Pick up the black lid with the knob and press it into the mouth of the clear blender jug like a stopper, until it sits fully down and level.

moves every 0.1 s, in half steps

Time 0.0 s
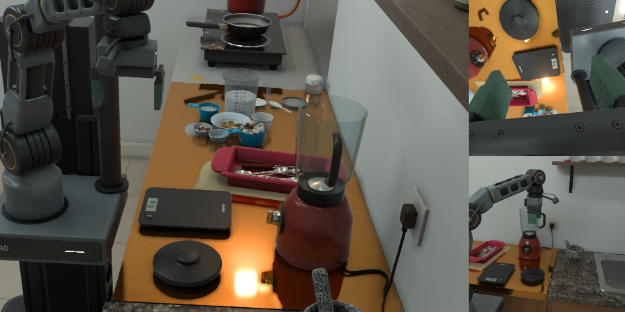C527 R458604508500600500400500501094e403588563

hold
R503512503499496499500
R509532505494488497500
R515554508491480495500
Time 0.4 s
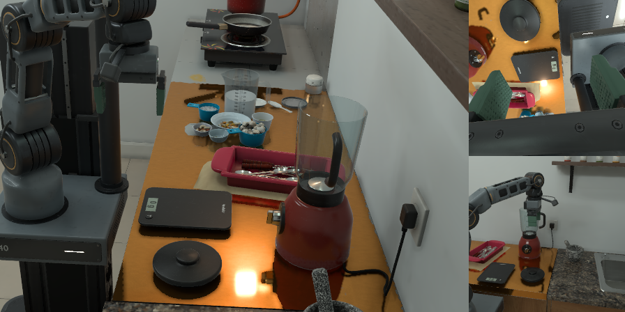C527 R460609509502600497400501495094e401587564

R519572509490472493500
R523582510487470494500
R525584512487468494500
R523584513487468494500
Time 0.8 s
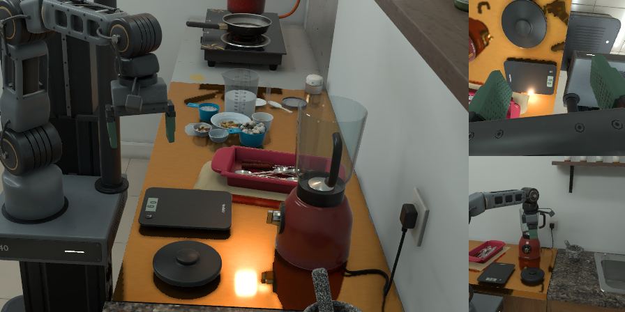C527 R465626511508599490404505473094e397586570

R523586513487468494500
R525584512488468492500
R525584512488468492500
R523584513487468491500
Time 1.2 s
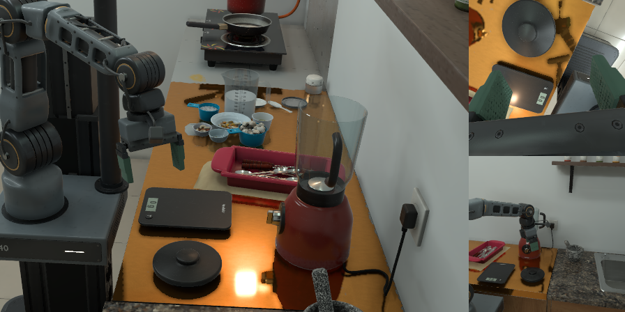C527 R470644514516597483413506451094e394586572

R523584513485468492500
R525584512487470494500
R525584512487470494500
R525584514488468492500
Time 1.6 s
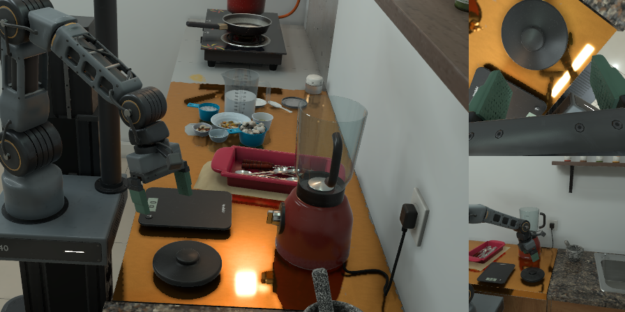C527 R475663516526594478427504432094e396586571

R523584513488468492500
R522578512488470492500
R519568512490474493500
R516552509491480495500
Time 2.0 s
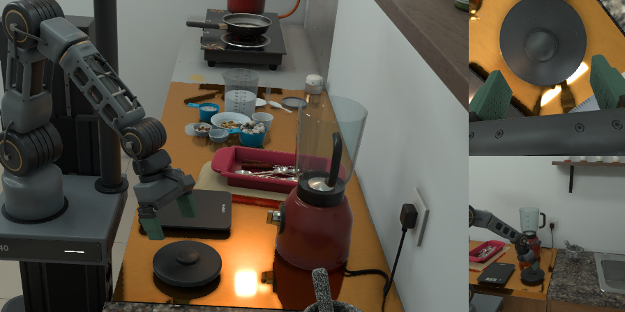C527 R480678519535591478443501418094e401587568

R512538505493486496500
R507522504497492497500
hold
hold
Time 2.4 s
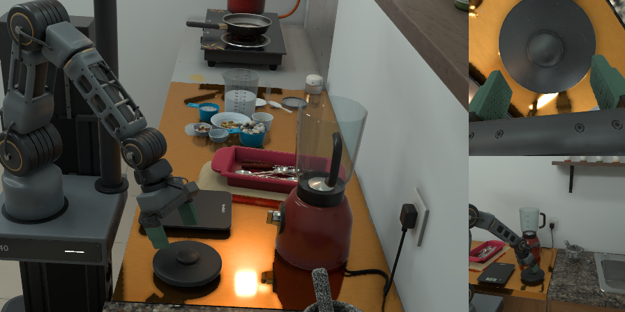C527 R481682520537590477448500415094e404587567

R500500500500500500474
R507504495499500499500
R517510491497500497500
R526516486495500493500
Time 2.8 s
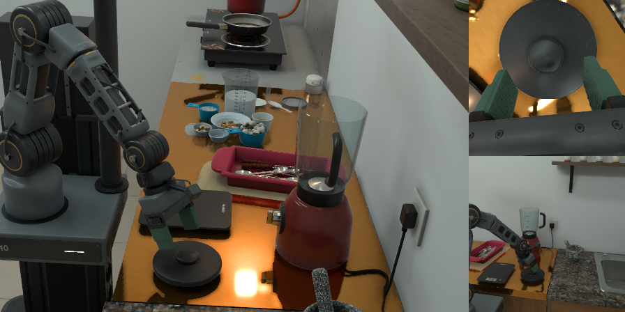C527 R483684518539589476448500415074e406588566

R530520484495498490500
R530526484495498490500
R526530486494500492500
R518530489
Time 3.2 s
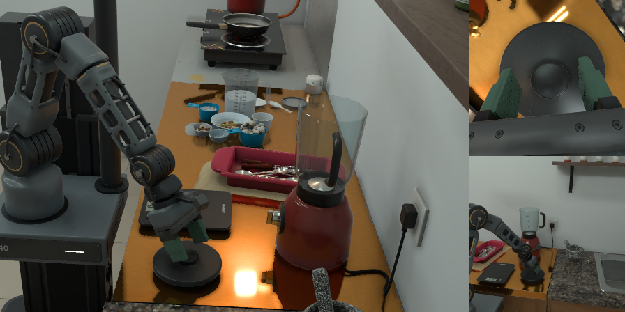C527 R489690515544586473448500414068e412590562

R511524494498500496500
R506518497
R500514500
R500510500
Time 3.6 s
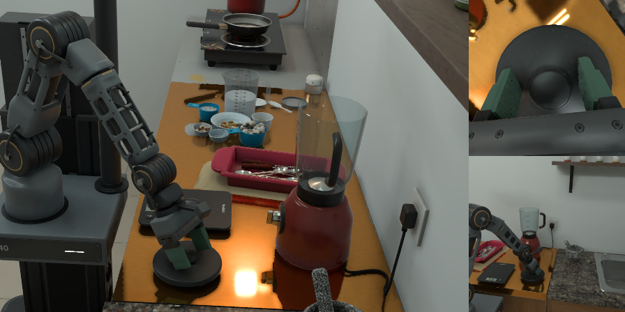C527 R490693515546585473448500414068e416592560

R500508500
hold
R500508500500500500470
hold
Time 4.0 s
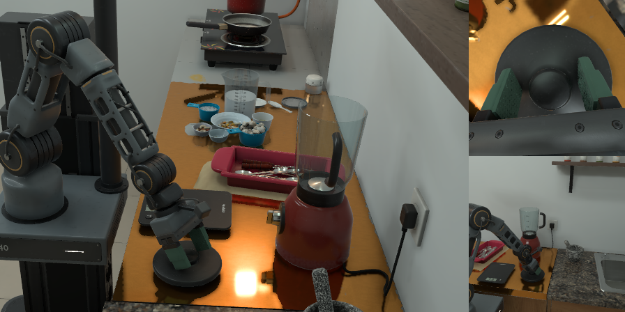C527 R490693515546584472448500414068e416592560

hold
R500508500501500501500
hold
hold
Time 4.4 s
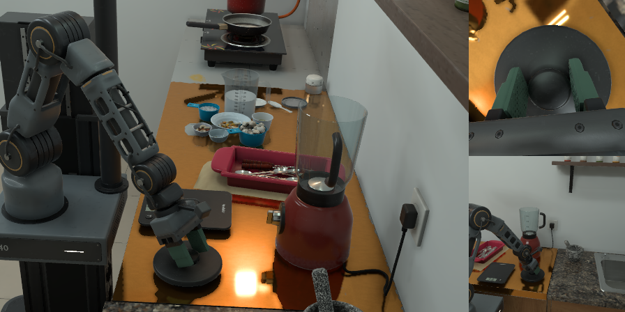C527 R490693515546585472448500414049e416592560

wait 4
R499506501
R499496501e504490498
R499484501e504478498
R500466500e504464498
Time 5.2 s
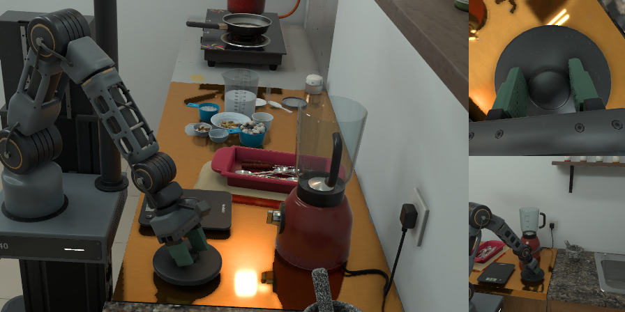C527 R490692515545585473448500414049e416590559

R500456500e500456500
R500446500e494452503
R500444500e493452505
R500450500e497454503
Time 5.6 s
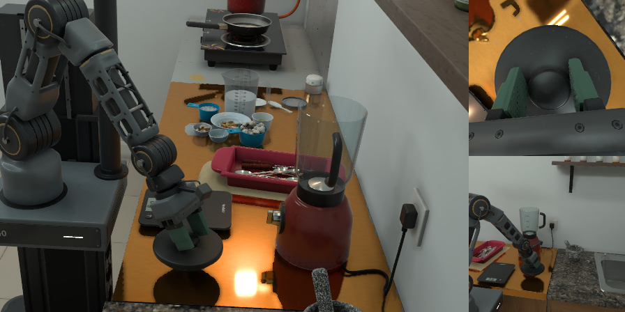C527 R490681515545585473448500414049e416580560

R500456500e500456500
R500456500e500456500
R500456500e500456500
R500456500e500456500
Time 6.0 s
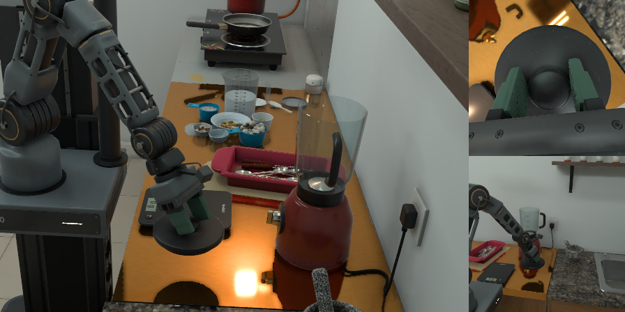C527 R490671515545585473448500414049e415571560

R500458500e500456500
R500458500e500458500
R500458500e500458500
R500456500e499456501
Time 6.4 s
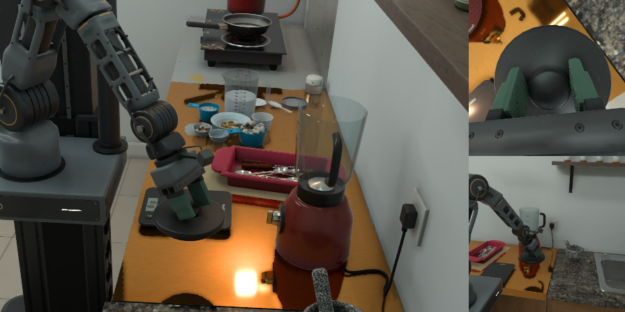C527 R491662515545585473448500414049e416561560

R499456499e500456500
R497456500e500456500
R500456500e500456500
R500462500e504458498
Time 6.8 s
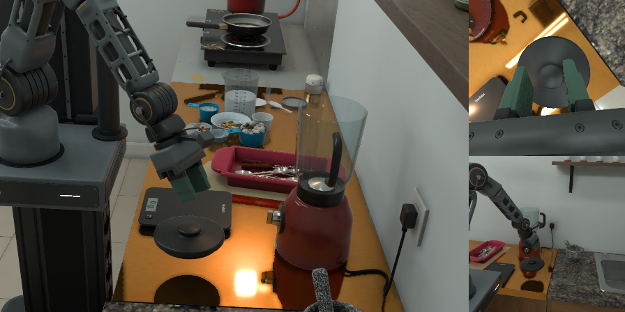C527 R490653515545585473448500414038e415552560

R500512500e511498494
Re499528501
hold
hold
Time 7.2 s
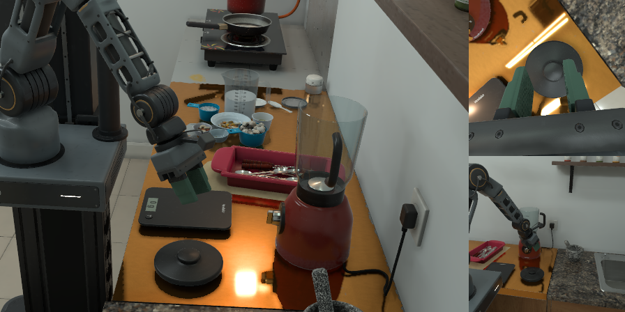C527 R490655515545585473448500414038e415554560

hold
hold
R500510500e500510500
R497522500e499524501
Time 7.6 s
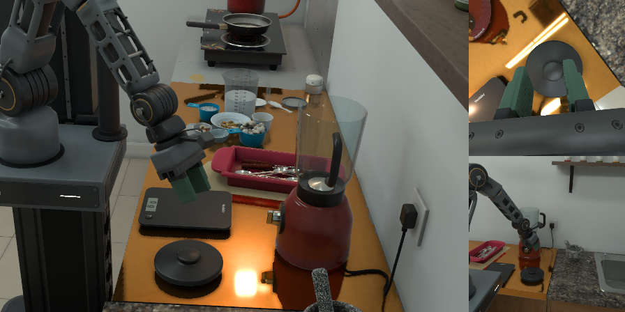C527 R490655515545585473448500414038e416554560

R499538499e500538500
R500548500e503544497
R500554500e507546495
R500548500e504544498
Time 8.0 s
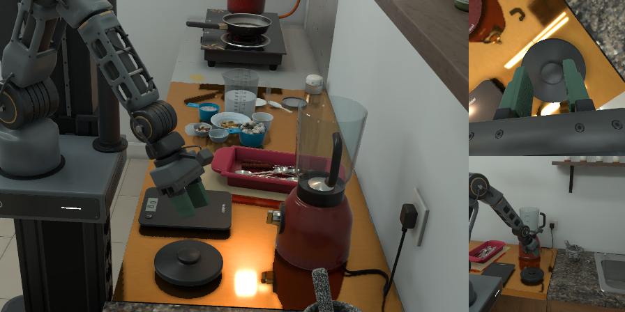C527 R490665515545585473448500414038e416563559

R500542500e500542500
R499540501e499542501
R500540500e499542501
R500540500e499542501
